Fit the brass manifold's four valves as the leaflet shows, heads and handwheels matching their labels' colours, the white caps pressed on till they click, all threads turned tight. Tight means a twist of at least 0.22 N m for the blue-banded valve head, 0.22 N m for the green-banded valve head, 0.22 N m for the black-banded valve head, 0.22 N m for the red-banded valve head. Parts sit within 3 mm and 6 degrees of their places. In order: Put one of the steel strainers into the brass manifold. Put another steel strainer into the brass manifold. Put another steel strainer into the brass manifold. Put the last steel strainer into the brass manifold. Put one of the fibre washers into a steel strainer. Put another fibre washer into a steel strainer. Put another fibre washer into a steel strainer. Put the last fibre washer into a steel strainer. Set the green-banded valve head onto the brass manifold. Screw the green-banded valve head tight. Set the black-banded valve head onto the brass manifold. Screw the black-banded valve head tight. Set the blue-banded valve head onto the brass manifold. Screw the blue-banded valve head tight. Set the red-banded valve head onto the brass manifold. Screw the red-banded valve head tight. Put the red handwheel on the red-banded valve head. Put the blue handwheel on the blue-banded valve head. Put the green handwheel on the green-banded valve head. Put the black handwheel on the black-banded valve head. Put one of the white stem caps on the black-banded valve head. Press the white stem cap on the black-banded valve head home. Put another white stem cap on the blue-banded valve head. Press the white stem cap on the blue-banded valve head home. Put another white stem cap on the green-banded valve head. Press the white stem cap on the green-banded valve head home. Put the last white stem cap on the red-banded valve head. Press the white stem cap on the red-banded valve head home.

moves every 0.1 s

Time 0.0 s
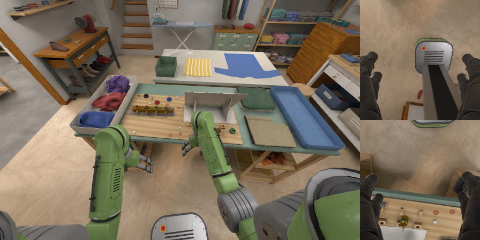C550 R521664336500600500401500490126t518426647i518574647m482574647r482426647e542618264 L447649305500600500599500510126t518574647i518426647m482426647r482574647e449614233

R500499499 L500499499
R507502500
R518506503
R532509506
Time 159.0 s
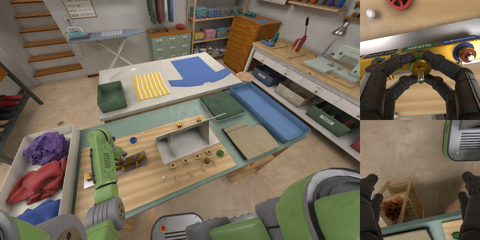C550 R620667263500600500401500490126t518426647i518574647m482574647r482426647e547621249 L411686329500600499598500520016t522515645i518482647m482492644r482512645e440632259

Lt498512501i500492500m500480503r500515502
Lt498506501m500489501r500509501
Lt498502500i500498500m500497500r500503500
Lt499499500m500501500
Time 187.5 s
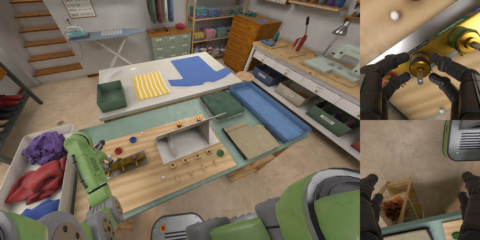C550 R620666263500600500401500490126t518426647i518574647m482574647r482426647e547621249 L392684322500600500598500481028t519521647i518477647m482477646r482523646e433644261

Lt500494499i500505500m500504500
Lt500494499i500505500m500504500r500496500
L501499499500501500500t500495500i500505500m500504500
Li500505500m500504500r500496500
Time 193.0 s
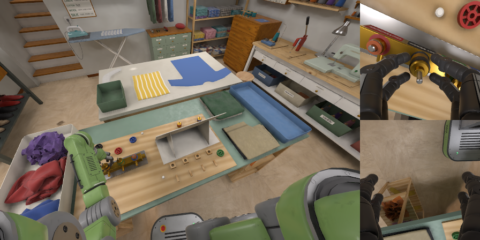C550 R620666263500600500401500490126t518426647i518574647m482574647r482426647e547621249 L392683322500600500562500578032t518524646i518476646m482475646r482525646e435634259

L500500499500441500500
L501500499500441500500
L501500499500442500500
L500499499500442500500
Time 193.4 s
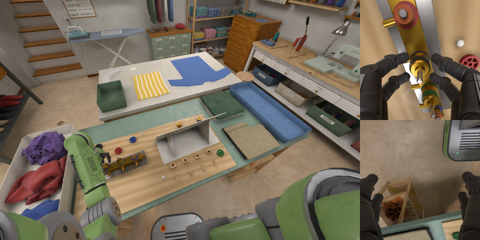C550 R620666263500600500401500490126t518426647i518574647m482574647r482426647e547621249 L392683322500600500478500598034t518525646i518475646m482476646r482524646e434636259

L500499499500441500500
L500499499500441500500
L500500499500441500500
L500500500500441500500
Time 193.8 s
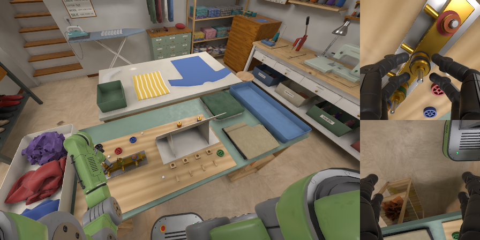C550 R620666263500600500401500490126t518426647i518574647m482574647r482426647e547621249 L392683322500600500410500544034t518525646i518475646m482476646r482524646e434639259

L500500499500442500500
L500499499500442500500
L500499499500441500500
L500499499500441500500
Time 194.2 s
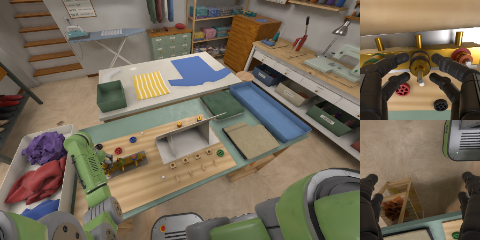C550 R620666263500600500401500490126t518426647i518574647m482574647r482426647e547621249 L392683322500600500409500458034t518525646i518475646m482476646r482524646e434641260

L501500499500441500500
L500500499500442500500
L500499499500442500500
L500499499500442500500
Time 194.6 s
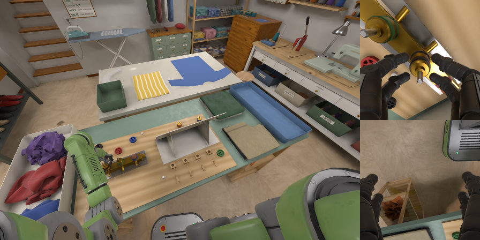C550 R620666263500600500401500490126t518426647i518574647m482574647r482426647e547621249 L392683321500600500475500403034t518525646i518475646m482476646r482524646e434642260

L500500499500441500500
L500499499500441500500
L500499499501442500500
L500499499501442500500
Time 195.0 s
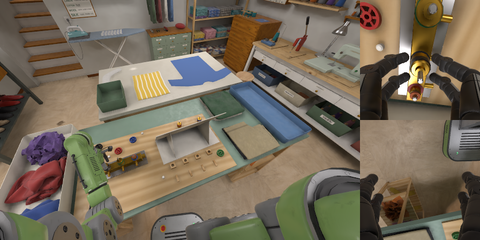C550 R620666263500600500401500490126t518426647i518574647m482574647r482426647e547621249 L392683321500600500559500419034t518525646i518475646m482476646r482524646e433643261

L500500499500441500500
L501500499500445500500
L501499499500466500500
hold
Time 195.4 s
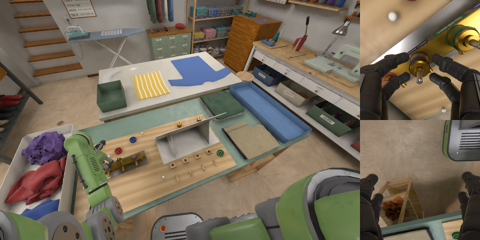C550 R620666263500600500401500490126t518426647i518574647m482574647r482426647e547621249 L392683321500600500598500480034t518525646i518475646m482476646r482524646e433644261

hold
L500500499500500500500
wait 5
L500500499
hold
L500500499
hold
hold
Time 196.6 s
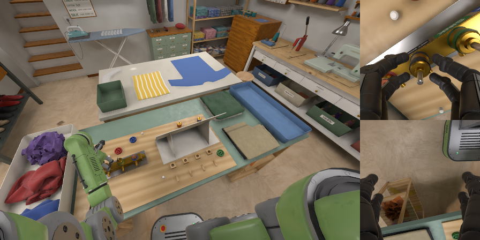C550 R620666263500600500401500490126t518426647i518574647m482574647r482426647e547621249 L392684322500600499598500482034t518525646i518475646m482476646r482524646e433644261

Lt500496500i500504500m500504500r500496500
hold
L500499499500501500500t500496500i500504500r500496500
Lt500496500i500504500m500504500r500496500
Lt500496500i500504500m500504500r500496500
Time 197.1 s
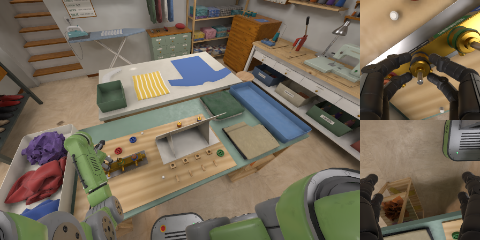C550 R620666263500600500401500490126t518426647i518574647m482574647r482426647e547621249 L392684322500600499598500481024t518520646i518480646m482480646r482520646e433644261

Lt500496500i500504500r500496500
L501500499500501500500t500496500i500504500m500504500r500496500
Lt500496500i500504500m500504500r500496500
Lt500496500i500504500m500499500r500501500
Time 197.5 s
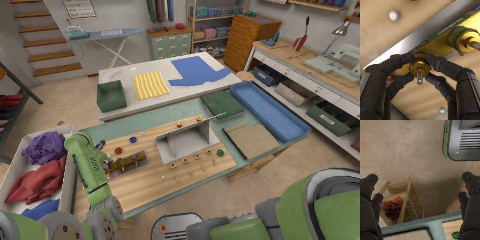C550 R620666263500600500401500490126t518426647i518574647m482574647r482426647e547621249 L392684322500600499598500480016t518515646i518484647m482483646r482516647e433644261

L500499499501504500500t500499499i500503499m500503499r500497499
L500500499501523500500t500495497i500509496m500510496r500490496
L500500499500544500500t500493497i500512495m500512496r500487495
L500499499500553500500m500511496r500487495
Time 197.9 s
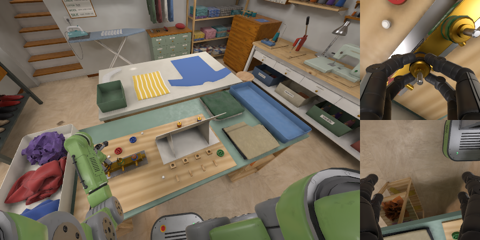C550 R620666263500600500401500490126t518426647i518574647m482574647r482426647e547621249 L392684321500600500585500448012t519514646i518485646m482485646r482515646e433643261

L500499499500554500500t500492497i500512495m500512496r500486495
L500499499500555500500t500492497i500514495m500513495r500484494
L500499499500555500500t500491497i500515494m500514495
L500499499500554500500
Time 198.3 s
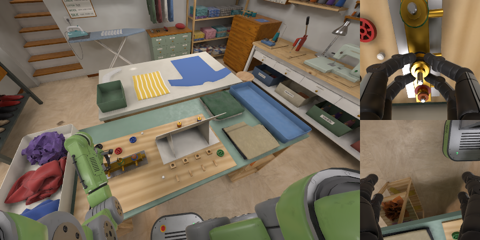C550 R620666263500600500401500490126t518426647i518574647m482574647r482426647e547621249 L392684321500600499520499402011t519513646i518486646m482486645r482515646e433643260

L500499499500554500500
L500499499500555500500m500512495
L500499499500555500500
L500499499500554500500
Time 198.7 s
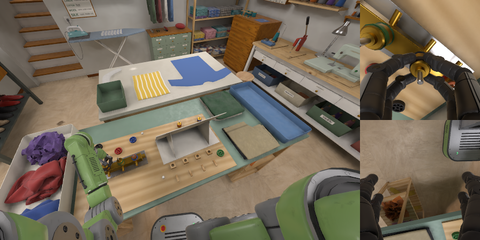C550 R620666263500600500401500490126t518426647i518574647m482574647r482426647e547621249 L392684321500600500441500419009t520512646i518486646m482487645r482514646e434642260

L500499499500554500500
L500499499500555500500
L500499499500555500500
L500499499500554500500
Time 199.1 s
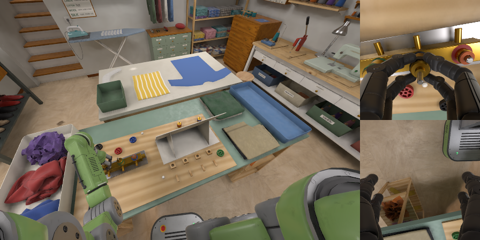C550 R620666263500600500401500490126t518426647i518574647m482574647r482426647e547621249 L392684321500600500401500488009t520512646i518486646m482487645r482514646e434640260

L500499499500554500500
L500499499500555500500e500499499
L500499499500555500500
L500499499500554500500
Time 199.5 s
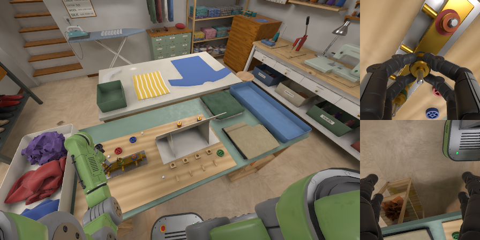C550 R620666263500600500401500490126t518426647i518574647m482574647r482426647e547621249 L392684321500600500424500565009t520512646i518486646m482487645r482514646e434639260

L500499499500554500500
L500499499500555499500t498495497i501512495m501509496r501488495
L500499499500554499500t498497498i500509496m500507497r500491496
L500498499501546500500t498496498i500511496m500508497r500489496
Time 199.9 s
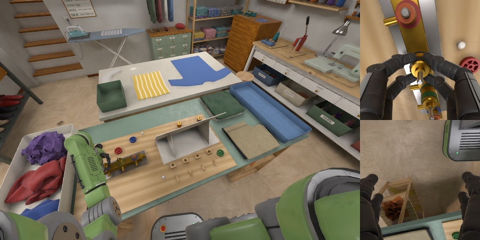C550 R620666263500600500401500490126t518426647i518574647m482574647r482426647e547621249 L392684321501600499495501600009t520511645i518486646m482488645r482513646e434636259

L500498500501537500500t498494498i500513495m500509496r500488495
L499498500500533500500t498494497i500515494m500510495r500486494
L499498500500533500500
L499498501501534501500r500488495
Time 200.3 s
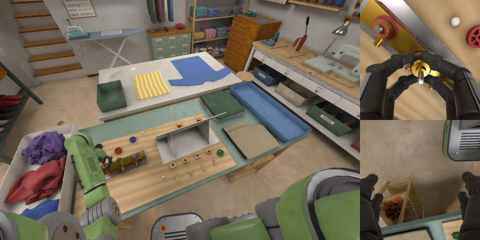C550 R620666263500600500401500490126t518426647i518574647m482574647r482426647e547621249 L392684321501600499544501590007t524507644i518485646m482493644r482510644e434635259

L499497502501532501500
L498496502501521500500
hold
hold
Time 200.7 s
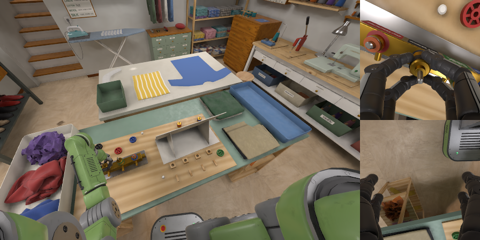C550 R620666263500600500401500490126t518426647i518574647m482574647r482426647e547621249 L393685321501600500568500573011t524509644i518482647m482497642r482509644e435634258

L498496502
Lm500502498r500491496
Lt496500499i500512495m500497500r500497498
Lt496508501i500502498m500487502r500507501
Lt496514502i500494500m500480504r500514502
Lt496515502i500494500m500478504r500515502
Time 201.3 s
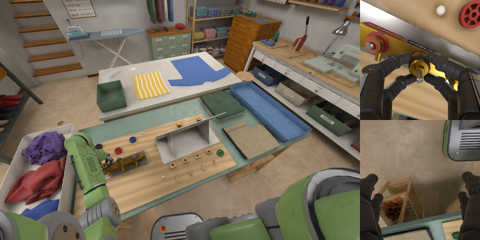C550 R620666263500600500401500490126t518426647i518574647m482574647r482426647e547621249 L392684322500600500569500572024t520520646i518479646m482484645r482517645e435634259

Lt497509501i500494500m500482503r500511502
Lt498503501i500497500m500492501r500505501
Lm500499500
Lt500499500m500502500
hold
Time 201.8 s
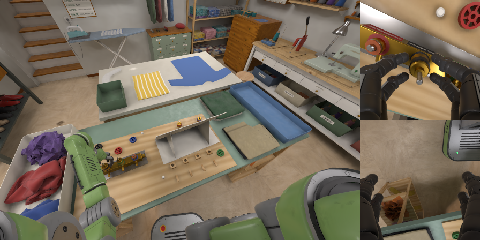C550 R620666263500600500401500490126t518426647i518574647m482574647r482426647e547621249 L392684322500600500569500572034t518525647i518475646m482474647r482525646e435634259

hold
L500491499m500501500
L500483499
L500484499500498500500
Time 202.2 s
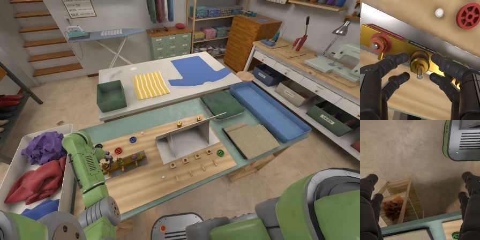C550 R620666263500600500401500490126t518426647i518574647m482574647r482426647e547621249 L392680322500600500569500572033t518524646i518475646m482475647r482525646e434633259

L500488499500496500500
L500490499500492500500
L500490499499488500500
L500491500499487500500
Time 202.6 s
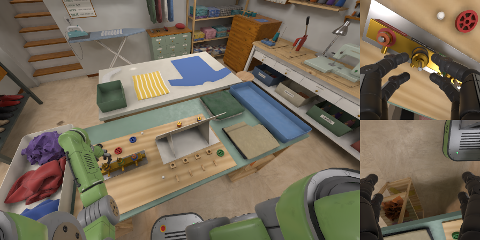C550 R620666263500600500401500490126t518426647i518574647m482574647r482426647e547621249 L392675321500600500560500580033t518524646i518475646m482475647r482525646e434631260

L500491500500489500500
L500489499500493500500
L500488499500497500500
L501492499
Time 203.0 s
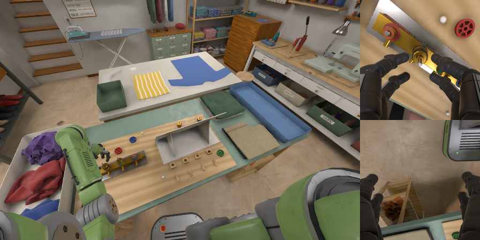C550 R620666263500600500401500490126t518426647i518574647m482574647r482426647e547621249 L392671322500600500551500586033t518524646i518475646m482475647r482525646e434630260

hold
hold
hold
R500497499e499496499 L500497499e500501501
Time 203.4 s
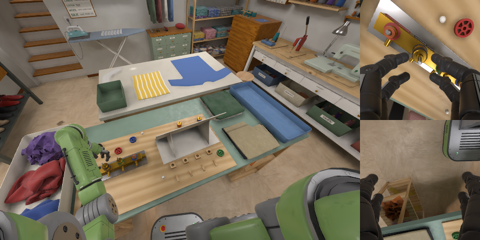C550 R620666263500600500401500490126t518426647i518574647m482574647r482426647e547621249 L392670322500600500551500586033t518524646i518475646m482475647r482525646e433629260

R500491499e499491499 L500491499e499496501
R500485499e500487500 L499485499e499489501
R501483499e501485500 L500483499e499485501
R500488498e500487500 L500487499e500487499
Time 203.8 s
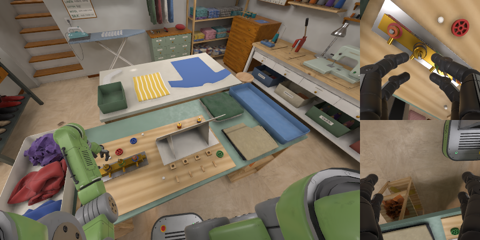C550 R620664263500600500401500490126t518426647i518574647m482574647r482426647e547621249 L392669322500600500551500586033t518524646i518475646m482475647r482525646e433630261

R500495499e499492499 Le501492499
hold
hold
L500499499
hold
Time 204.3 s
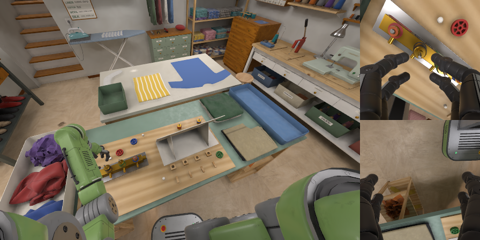C550 R620665263500600500401500490126t518426647i518574647m482574647r482426647e547620249 L392670322500600500551500586033t518524646i518475646m482475647r482525646e433630261

hold
B506497500
B516492500
B527487500
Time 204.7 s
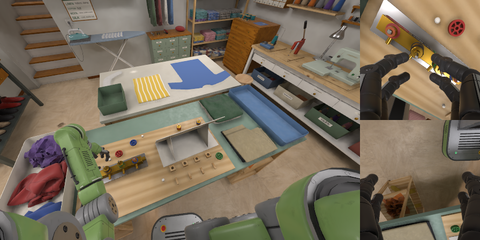C549 R621665264500600501401500490126t518426647i518574647m482574647r482426647e547620250 L393670323500600500551499586033t518524646i518475646m482475647r482525646e434630262

B536483500
B544480499
B550477499
B553475499
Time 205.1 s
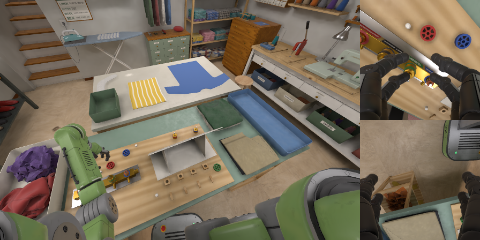C550 R620665263500600500401500489126t518426647i518574647m482574647r482426647e546620245 L392670322500600500551500586033t518524646i518475646m482475647r482525646e432630258

B554474499
B554474499
B552475500
B548477500
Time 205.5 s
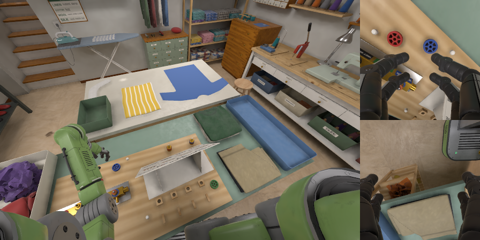C550 R620665263500600500401500490126t518426647i518574647m482574647r482426647e546620245 L392670321500600500551500586033t518524646i518475646m482475647r482525646e432630257

B542480499
R499499497 B535484499
B526488500
B516493500
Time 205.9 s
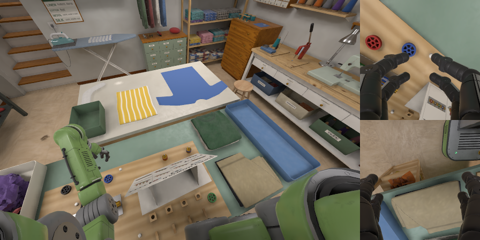C550 R620666261500600499401500489126t518426647i518574647m482574647r482426647e546620245 L392670320500600499551501586033t518524646i518475646m482475647r482525646e432629257

hold
hold
hold
hold
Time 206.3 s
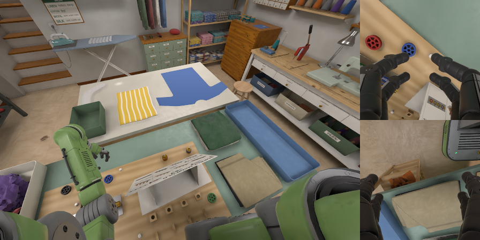C550 R621665263500600500401500490126t518426647i518574647m482574647r482426647e547620250 L392670322500600500551500586033t518524646i518475646m482475647r482525646e434630261

hold
hold
hold
hold
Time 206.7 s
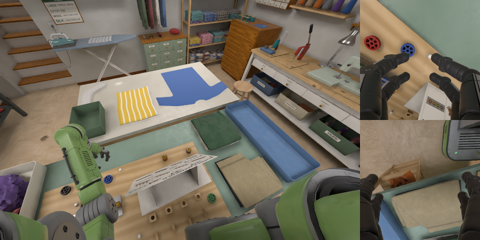C550 R620665263500600500401500490126t518426647i518574647m482574647r482426647e547620248 L392670321500600499551501586033t518524646i518475646m482475647r482525646e433630260

hold
L500498499
L504495507500497500500
L509491517500493500500
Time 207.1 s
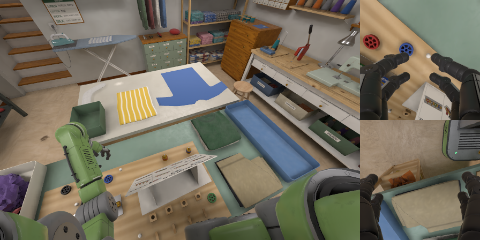C550 R620665263500600500401500490126t518426647i518574647m482574647r482426647e547620249 L394669324500600500548500588033t518524646i518475646m482475647r482525646e433629262

L517492527500487500500e499493518
L523495535500481500500e501493521
Re500499500 L528498537501478500500e503498523
L531500535501478500500
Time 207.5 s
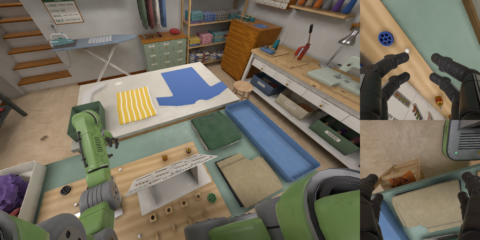C550 R620665263500600500401500490126t518426647i518574647m482574647r482426647e547619248 L404667339500600499521501598033t518524646i518475646m482475647r482525646e433626271

L534501532501478500500
L536501530501478500500
L538502527501478500500
L539502525501477500500
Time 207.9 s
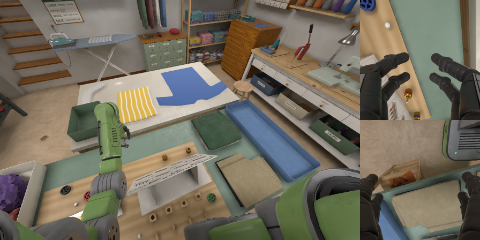C550 R620665263500600500401500490126t518426647i518574647m482574647r482426647e547619248 L420668352499600499488501599033t518524646i518475646m482475647r482525646e437627280

L541502523501477500500
L542502521501478499500
L543503518501478499500
L544503516501478500500
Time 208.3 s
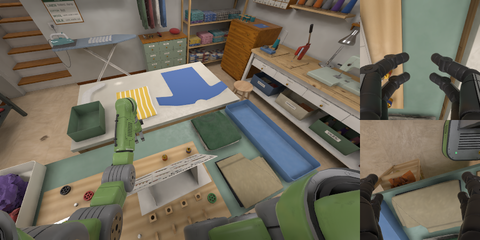C550 R620665263500600500401500490126t518426647i518574647m482574647r482426647e547619248 L439669362500600499455500590033t518524646i518475646m482475647r482525646e443627287

L545503513501478500500
L545503510501477499500
L546504508501477499500
L546504506501478500500
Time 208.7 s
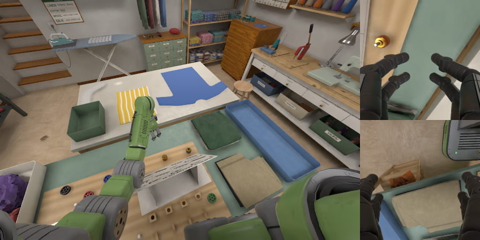C550 R620665263500600500401500490126t518426647i518574647m482574647r482426647e547619248 L459671367500600500428500569033t518524646i518475646m482475647r482525646e451626291

L547504503500478500500
L547505500500477499500
L546505498501477499500
L546505496501478499500
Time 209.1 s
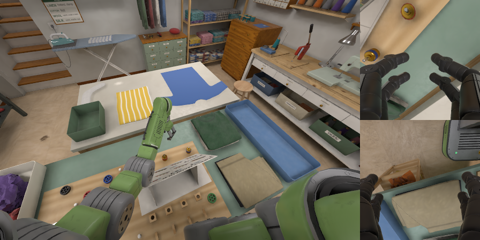C550 R620665263500600500401500490126t518426647i518574647m482574647r482426647e546619248 L479674367499600499409500541033t518524646i518475646m482475647r482525646e460625293

L546506493501478499500
L545507491501477499500
L544509488501477500500
L543511486500478500500
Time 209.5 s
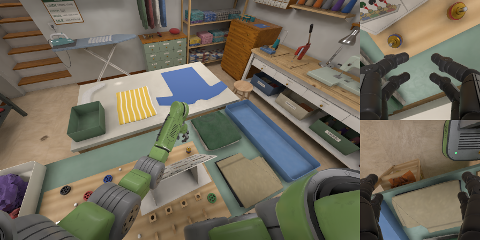C550 R620665263500600500401500490126t518426647i518574647m482574647r482426647e546619248 L499678363499600500400499509033t518524646i518475646m482475647r482525646e469624292

L541513484500478499500
L536516483501479499500
L526519487501486499500
L514518491500493499500
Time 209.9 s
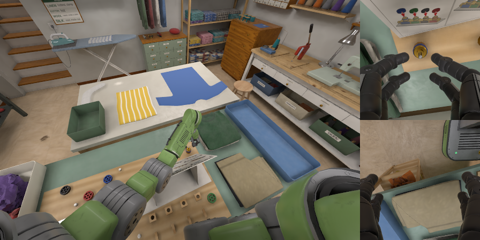C550 R620665263500600500401500490126t518426647i518574647m482574647r482426647e546619248 L513685358499600500401499484033t518524646i518475646m482475647r482525646e476624290

L505511495
hold
L499499499501500499500
hold
